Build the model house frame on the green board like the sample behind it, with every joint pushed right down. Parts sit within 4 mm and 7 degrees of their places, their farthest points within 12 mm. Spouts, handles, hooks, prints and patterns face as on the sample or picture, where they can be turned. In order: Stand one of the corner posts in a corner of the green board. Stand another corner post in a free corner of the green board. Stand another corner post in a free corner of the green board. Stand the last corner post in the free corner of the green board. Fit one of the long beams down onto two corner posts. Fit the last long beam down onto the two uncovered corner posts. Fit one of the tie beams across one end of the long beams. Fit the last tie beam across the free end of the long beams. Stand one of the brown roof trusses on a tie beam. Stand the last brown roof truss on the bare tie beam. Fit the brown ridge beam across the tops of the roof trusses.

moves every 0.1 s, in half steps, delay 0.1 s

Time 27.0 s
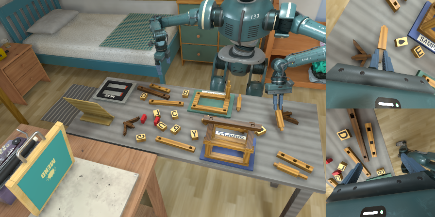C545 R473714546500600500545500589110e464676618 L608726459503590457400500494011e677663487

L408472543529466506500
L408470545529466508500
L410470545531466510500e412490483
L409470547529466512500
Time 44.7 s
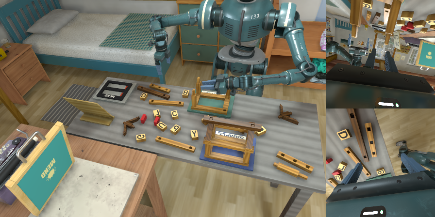C545 R473714546500600500545500589110e464676619 L526706493409526531468501405026e651694486

L555480541
L548496534
L537504527
L528504520
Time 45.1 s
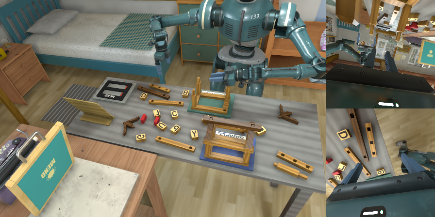C545 R473714546500600500545500589110e464676618 L537703501409526531468501405026e662691487

L517500510498502500500
L509498505
hold
hold
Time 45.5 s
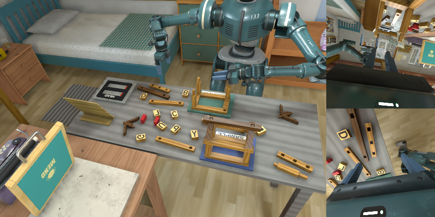C545 R473714546500600500545500589110e464676618 L540703503409526532467500406026e665691487

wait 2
B501500500
B509498500
B522495500
B536492500
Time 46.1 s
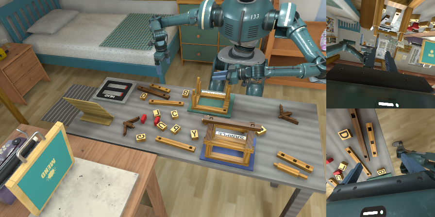C545 R471714543500600500545500590110e462676615 L538703500409526531467500405026e662691484

B547490499
B554489499
B555489500
B552489500
